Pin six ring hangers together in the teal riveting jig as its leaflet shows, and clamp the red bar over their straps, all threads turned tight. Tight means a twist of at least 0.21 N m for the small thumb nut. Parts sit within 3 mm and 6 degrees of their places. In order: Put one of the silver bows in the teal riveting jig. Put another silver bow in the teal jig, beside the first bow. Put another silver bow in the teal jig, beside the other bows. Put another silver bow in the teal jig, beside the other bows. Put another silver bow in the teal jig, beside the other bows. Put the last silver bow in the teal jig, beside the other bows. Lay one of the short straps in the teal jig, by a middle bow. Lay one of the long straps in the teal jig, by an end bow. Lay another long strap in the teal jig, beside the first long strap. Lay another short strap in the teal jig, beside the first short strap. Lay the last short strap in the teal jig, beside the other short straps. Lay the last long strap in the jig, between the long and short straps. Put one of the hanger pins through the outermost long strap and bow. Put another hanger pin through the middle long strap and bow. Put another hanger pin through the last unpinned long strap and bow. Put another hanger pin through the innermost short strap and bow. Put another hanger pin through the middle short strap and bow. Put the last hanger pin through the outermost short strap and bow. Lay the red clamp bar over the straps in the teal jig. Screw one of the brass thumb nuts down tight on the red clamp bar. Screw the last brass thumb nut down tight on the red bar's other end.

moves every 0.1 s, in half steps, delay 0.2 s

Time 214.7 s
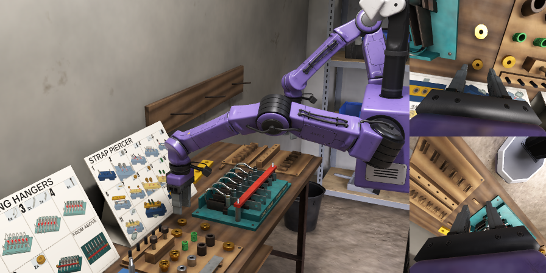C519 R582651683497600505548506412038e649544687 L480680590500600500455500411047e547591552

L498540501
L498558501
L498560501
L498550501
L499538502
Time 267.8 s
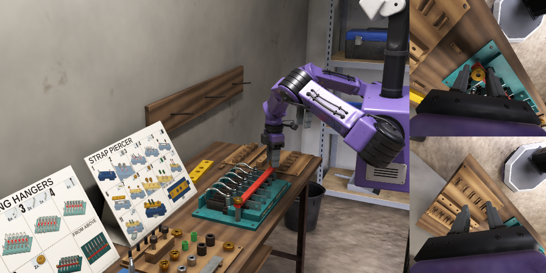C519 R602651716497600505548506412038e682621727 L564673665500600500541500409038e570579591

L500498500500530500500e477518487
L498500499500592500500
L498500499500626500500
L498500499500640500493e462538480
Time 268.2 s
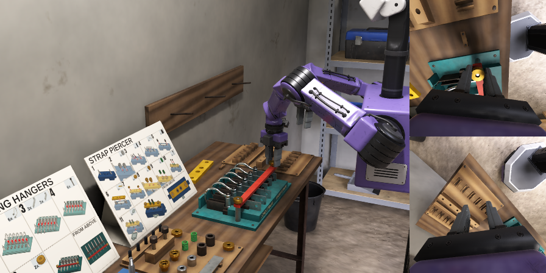C519 R602651716497600505548506412038e682621727 L564673665500600499559500419029e568581590

L498500501500644500504
L498500501500644500500e464548481
L498500501500644500500
L498500501500646500500e471548485
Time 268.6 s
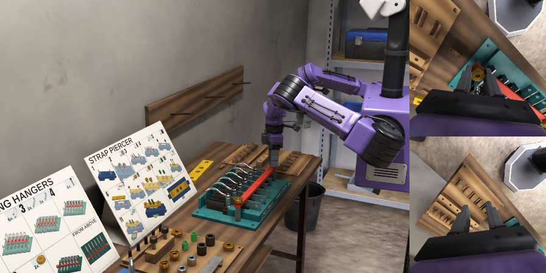C519 R602651716497600505548506412038e682621727 L564673665500600500484500401029e562587587

L499500502500646500500
L499500504500644500500e478548489
L499500504500644500500
L499500504500644500500e483550493
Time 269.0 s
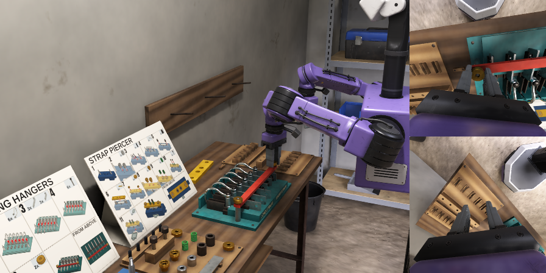C519 R602651716497600505548506412038e682621727 L564673665500600500416500446029e558595584

L499500504500646500500
L501500504500646500500e488550492
L501498504500644500500
L501498504500644500500e493550496
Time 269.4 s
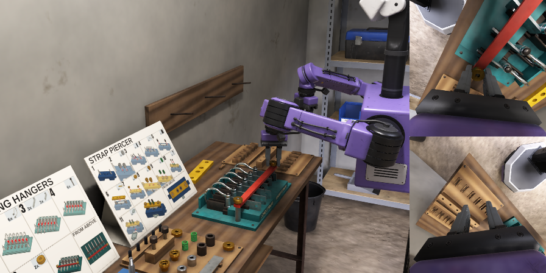C519 R602651716497600505548506412038e682621727 L563673664500600500403500525029e555602583

L501500502500644500500
L501500502500646500500e497546497
L501500502500646500500
L501500502500646500500e501544498
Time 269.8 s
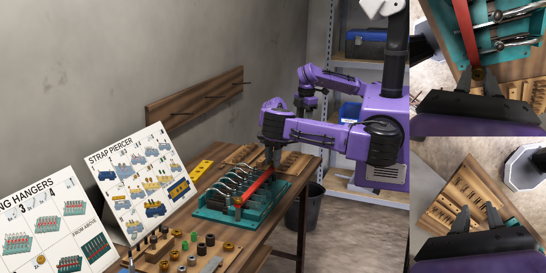C519 R602651716497600505548506412038e682621727 L563673665499600500453500588029e554610582

L501500502500644500500
L502500501500644500500e503542503
L502500501498642499500e506540502
L502500501498632499500
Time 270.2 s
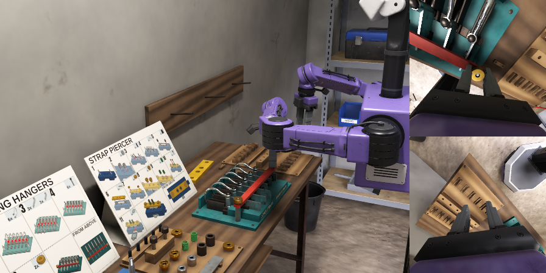C519 R602651716497600505548506412038e682621727 L563673665500600500534500594029e554616581

L502498501500616500500e506532502
L502498501500578500500
hold
hold
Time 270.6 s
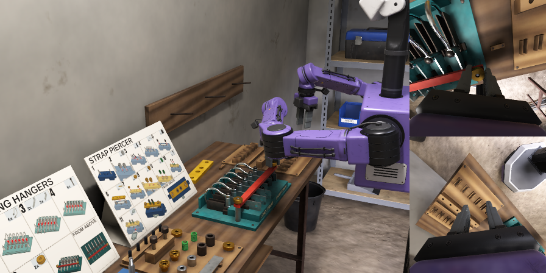C519 R602651716497600505548506412038e682621727 L563673665500600500589500546029e555622581

hold
hold
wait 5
L502496499500466500510
L502496499500430500500e496482499
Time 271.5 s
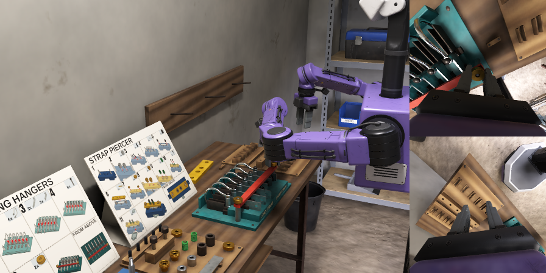C519 R602651716497600505548506412038e682621727 L563673665500600500593500536029e555622582

L502496501500392500500
L500500500500372500500e496470499
L498500499500362500500
L499500498500358500500e498466501
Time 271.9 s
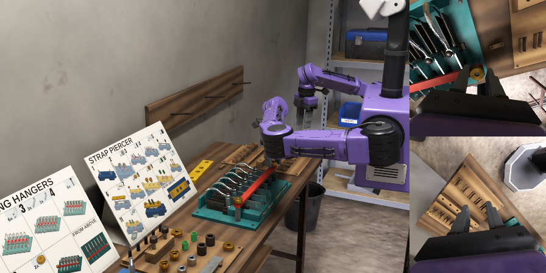C519 R602651716497600505548506412038e682621727 L564673665500600500571500570039e554618582

L500498500500356500500
L500500500500356500500e498464501
L500500500500356500500
L500500500500358500500e503462503
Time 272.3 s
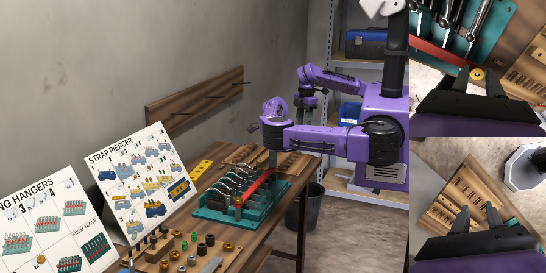C519 R602651716497600505548506412038e682621727 L564673665500600500497500600039e554611582

L500498500500358500500
L501500498500358500500e507460506
L499500498500356500500
L501500498500356500500e509462505
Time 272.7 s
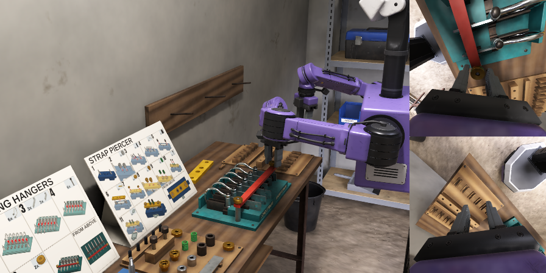C519 R602651716497600505548506412038e682621727 L564673665500600500424500565039e555604583

L500498500500356500500
L500498500500356500500e514460508
L500498500500356500500
L498500499500358500500e518460509
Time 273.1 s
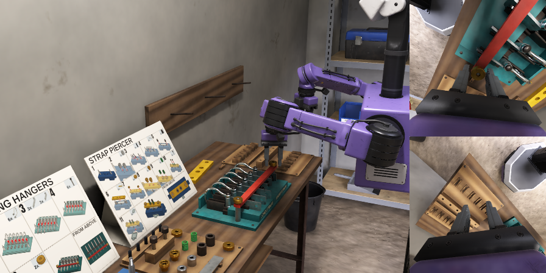C519 R602651716497600505548506412038e682621727 L564673665500600500401500487039e557597584

L500500500502358501500
L500500500502358501500e524458511
L500498500502356501500
L501498498500356500500e529460515
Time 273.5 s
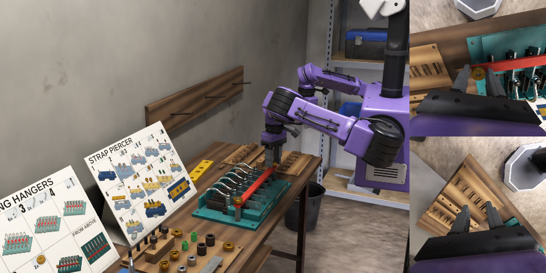C519 R602651716497600505548506412038e682621727 L564673665500600500442500418039e561590586

L498498499500356500500
L500500500500360500500
L500500500500370500500e535466516
L500500500502392501485
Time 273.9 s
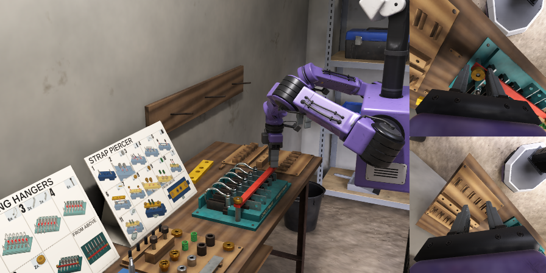C519 R602651716497600505548506412038e682621727 L564673665500600500522500403039e566583589

L500498500500458500500
L498498499500530500500e489510495
L500500500500594500500
L500500500500624500492e464534481
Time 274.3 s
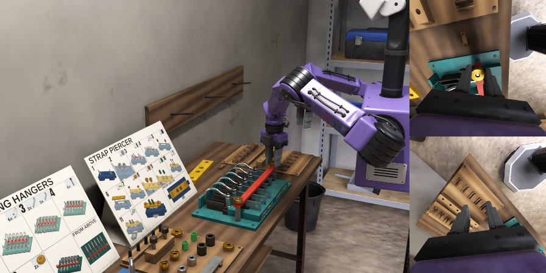C519 R602651716497600505548506412038e682621727 L564673665500600500567500426030e569580591

L498500499501638498500
L498500499501642498500e462544480
L498500501501644498500
L499500502500644500500e468546480
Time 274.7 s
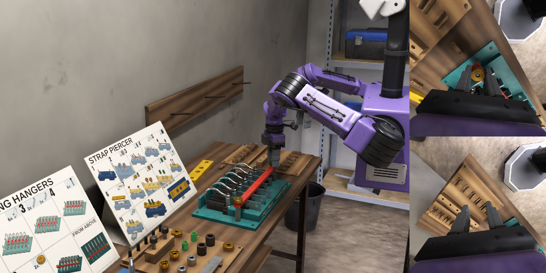C519 R602651716497600505548506412038e682621727 L564673665500600500505500400029e563586588

L499500502500644500500
L499500502500644500500e475548486
L499500504500644500500
L499500504500644500500e481550492
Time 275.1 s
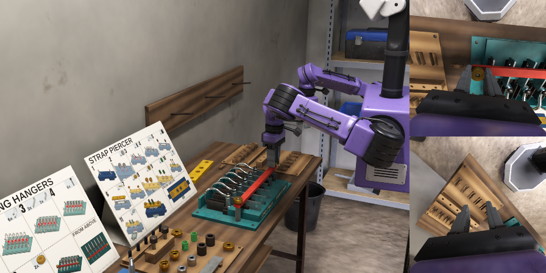C519 R602651716497600505548506412038e682621727 L564673664500600500429500430029e559593585

L501500504500644500500
L501500504501644498500e486548492
L501500504501644498500e488546490
L501500504501644498500e491548495
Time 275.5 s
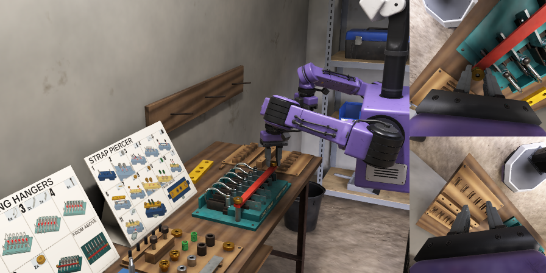C519 R602651716497600505548506412038e682621727 L563673664499600500400499505029e556600583

L503498505501642498500e493544494
L503498503501642498500e493546496
L503500503501644498500
L503500503500644500500e499542498
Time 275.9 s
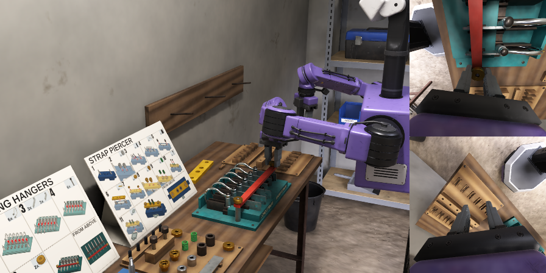C519 R602651716497600505548506412038e682621727 L563673665500600500436500577029e554608582

L503500503500644500500
L504500501500644500500e502544501
L504500501501644498500
L504500501501642498500e504544499
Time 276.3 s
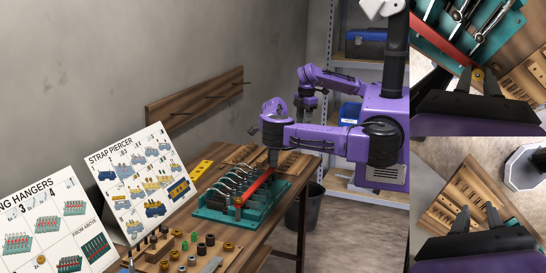C519 R602651716497600505548506412038e682621727 L563673665499600500514500599029e554614582

L504500501500632500500
L504498501500616500500e506536500
L502498499500578500500
hold
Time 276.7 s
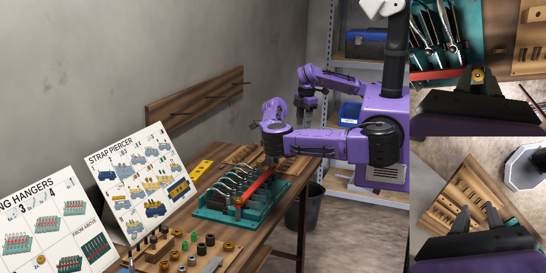C519 R602651716497600505548506412038e682621727 L563673665499600500581500559029e555621581

L502498499
hold
hold
L502498499500466500510
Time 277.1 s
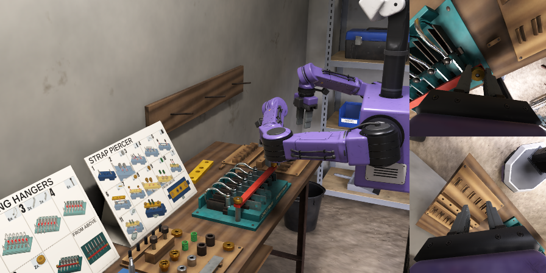C519 R602651716497600505548505412038e682621727 L563673665499600500593500536029e555623581

L502498499500430500509e497478503
L502498499500392500500
L500500500500372500500e497468503
L498500499501360498500
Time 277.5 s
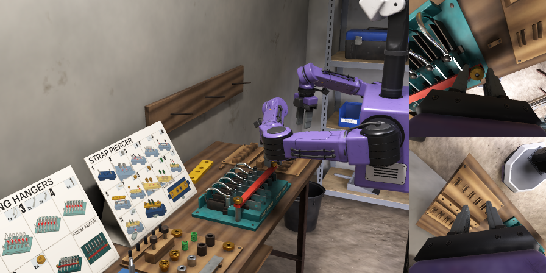C519 R602651716497600505548506412038e682621727 L564673665499600500583500556038e555620581

L498500499501358498500e498468501
L500498500500356500500
L500500500500356500500e501464504
L500500500500356500500
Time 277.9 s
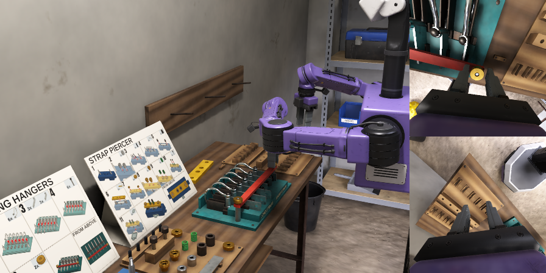C519 R602651716497600505548506412038e682621727 L564673665500600500518500598038e554614582

L500500500500358500500e503462503
L501498498500358500500
L501500498500358500500e507462506
L501498498500356500500
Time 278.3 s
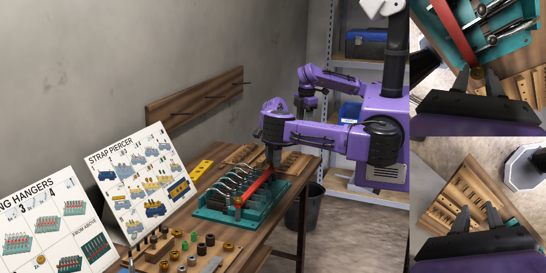C519 R602651716497600505548506412038e682621727 L564673665500600500439500579038e555607582

L500500500500356500500e509464505
L500498500500356500500
L500500500501358498500e512462508
L498500499500358500500
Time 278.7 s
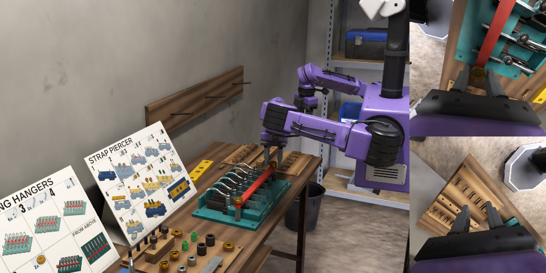C519 R602651716497600505548506412038e682621727 L564673665499600500400499508038e556600584

L498500499500358500500e518458509
L500498500500356500500
L500498500502356501500e522458511
L500498500502356501500
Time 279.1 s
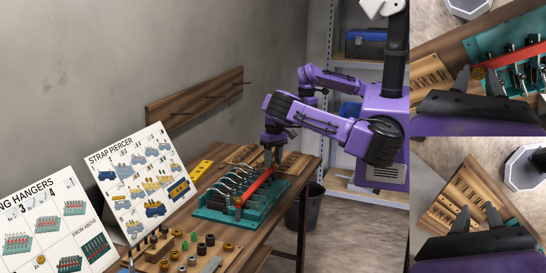C519 R602651716497600505548506412038e682621727 L564673665500600500427499432038e559592586

L501500498500358500500e528460512
L501500498500358500500
L501500498500360500500e533464516
L498500499500368500500
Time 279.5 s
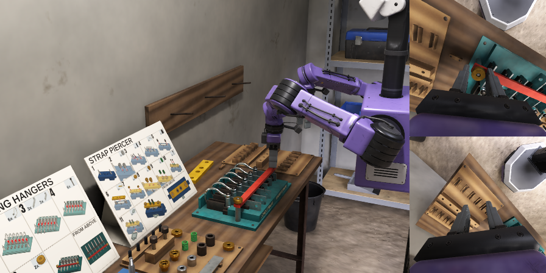C519 R602651716497600505548506412038e682621727 L564673665500600500501500400038e564585588

L500500500500390500486
L500498500500458500500
L500498500500530500500e489508495
L500498500500594500500
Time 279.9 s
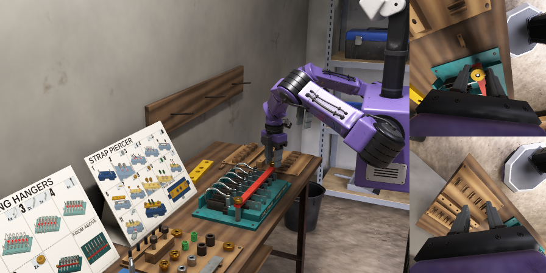C519 R602651716497600505548506412038e682621727 L564673665500600500567500426029e569580591

L500498500500626500494e462536480
L500498500500640500500
L500498500501642498500e464544481
L499498502501642498500
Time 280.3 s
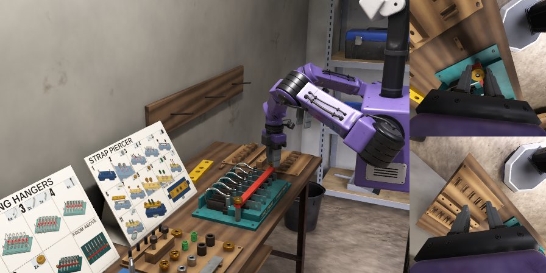C519 R602651716497600505548506412038e682621727 L564673665499600499524500403029e564585588

L499498502501642498500e469548485
L499498502500644500500
L499498502500644500500e475548486
L499498502500644500500
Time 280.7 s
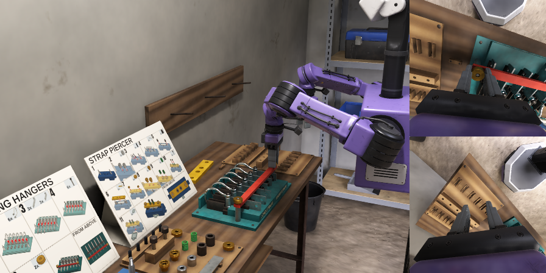C519 R602651716497600505548506412038e682621727 L564673665500600500445500416029e559592585

L499498502500642500500e480552490
L501498502500642500500
L501498502501644498500
L501498502501644498500e490546497
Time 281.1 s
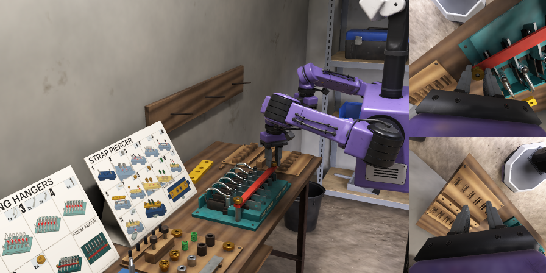C519 R602651716497600505548506412038e682621727 L564673665499600500401499484029e556600583

L501498502501644498500
L501498502500644500500e493548496
L503498503500644500500
L503498503500642500500e497546495
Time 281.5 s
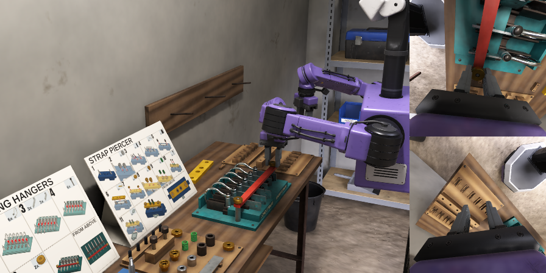C519 R602651716497600505548506412038e682621727 L563674665500600500422500563029e554607582

L503498503501642498500
L503498503501644498500e501544498
L504498501500644500500
L504498501500644500500e503542497
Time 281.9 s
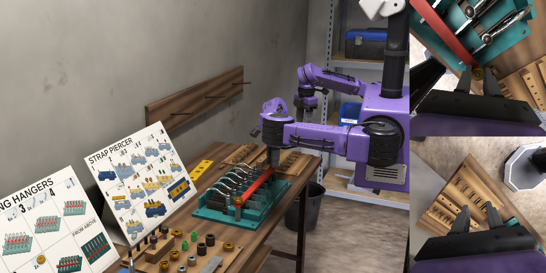C519 R602651716497600505548506412038e682621727 L563674665500600500493500600029e554614582

L504498501500642500500
L504498501500632500500e507540504
L502498501500616500500
L502498501500578500500
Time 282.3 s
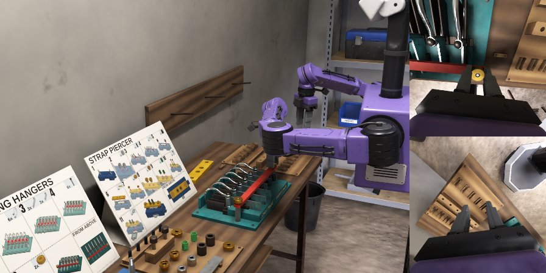C519 R602651716497600505548506412038e682621727 L563674665500600500569500572029e554620581

hold
hold
hold
hold
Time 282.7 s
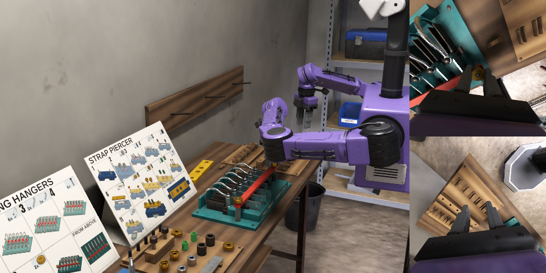C519 R602651716497600505548506412038e682621727 L563674665500600500593500537029e555622581

L502498501500466500510e499492502
L502498501500430500500
L502498501500392500500e496474499
L501500498500372500500
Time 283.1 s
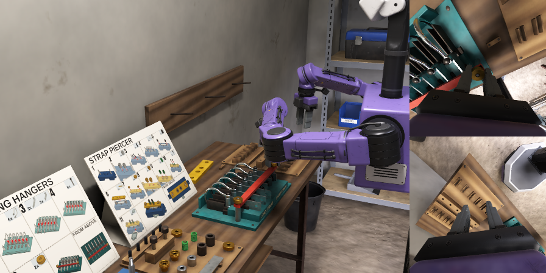C519 R602651716497600505548506412038e682621727 L564673665500600500590500544039e555621582

L501500498500360500500e496468499
L498500499500358500500
L500500500500356500500e499468502
L500500500500356500500
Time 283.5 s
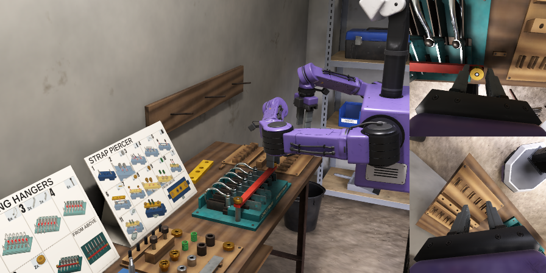C519 R602651716497600505548506412038e682621727 L564673665499600500537500593039e554616582

L501500498501356498500e500462500
L498498499500358500500
L500498500500358500500e504462501
L500498500500358500500
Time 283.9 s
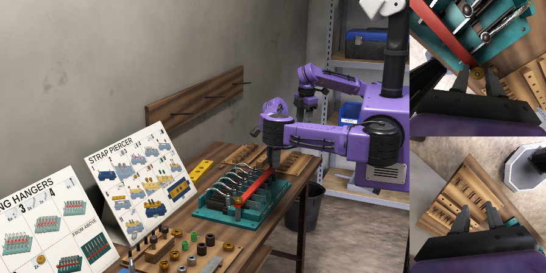C519 R602651716497600505548506412038e682621727 L564674665500600500456500590039e554609582

L500500500500356500500e507462504
L500500500500356500500
L501500498500356500500e511458505
L501498498500358500500
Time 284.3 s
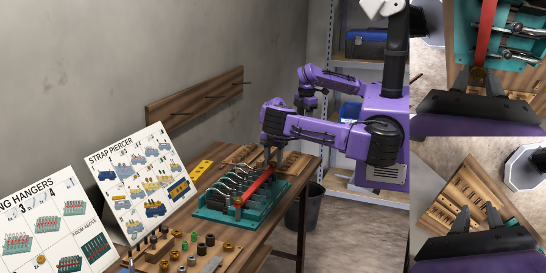C519 R602651716497600505548506412038e682621727 L564674665500600500404500529039e556602583

L501498498500358500500e515458506
L498498499500358500500
L500500500502356501500e519460512
L500500500502356501500
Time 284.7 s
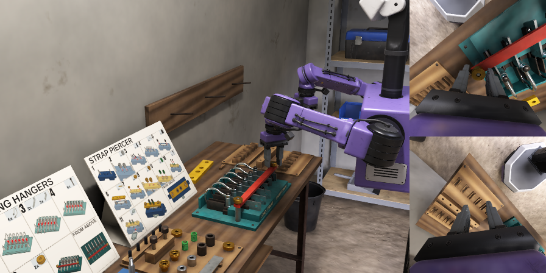C519 R602651716497600505548506412038e682621727 L564673665500600500414499449039e558594585

L500500500502356501500e524460511
L500498500500358500500
L500498500500358500500e531462515
L500498500500360500500
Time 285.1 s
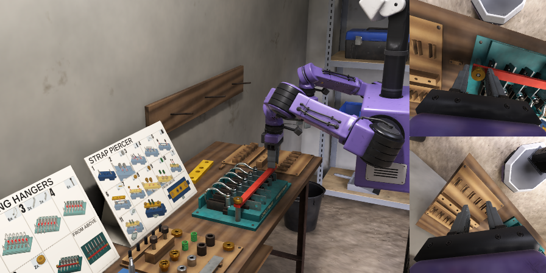C519 R602651716497600505548506412038e682621727 L564674665499600500481500402039e562587587

L498500499502368501500
L498500499502390501485e528472512
L500500500500458500500
L501500498501530498500
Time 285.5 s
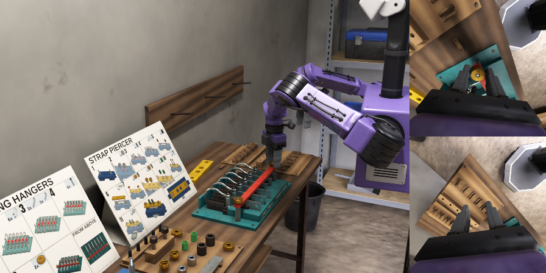C519 R602651716497600505548506412038e682621727 L564674665500600500557500418039e568581590

L500500500501594498500e473524486
L500500500500624500500
L500500500500638500493e463542483
L500500500500642500500
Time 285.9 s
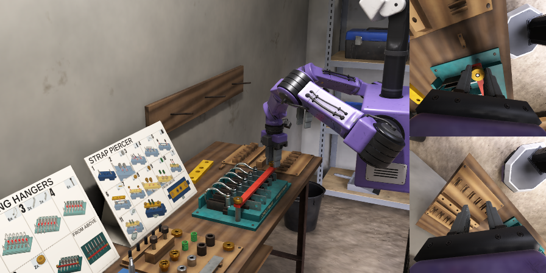C519 R602651716497600505548506412038e682621727 L564674665500600500543500410030e566583589

L499500502500644500500e465550484
L499500502500644500500
L499500502500644500500e473548486
L499500502500644500500
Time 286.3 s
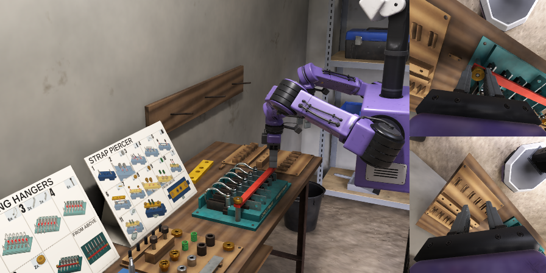C519 R602651716497600505548506412038e682621727 L564674665499600500463500407029e560591586

L499500502500644500500e479548487
L499500502500644500500
L501500502500642500500e485548494
L501500502500642500500
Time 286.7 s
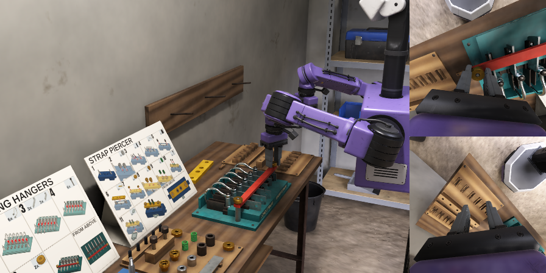C519 R602651716497600505548506412038e682621727 L564674665499600500406499465029e556598584

L501500502498642499500e491550495
L501500502500644500500
L501500502501644498500e493548496
L503500503501644498500e497548497
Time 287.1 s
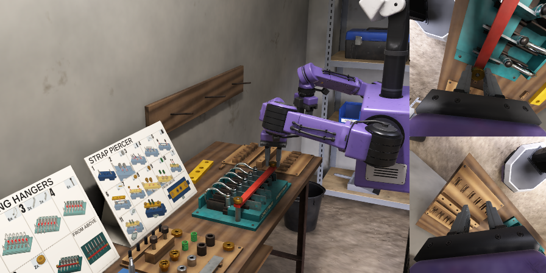C519 R602651716497600505548506412038e682621727 L563674665499600500411500545029e555605582

L503500503501644498500
L503500503500644500500e499544496
L503500503500644500500
L504500501500644500500e502544499
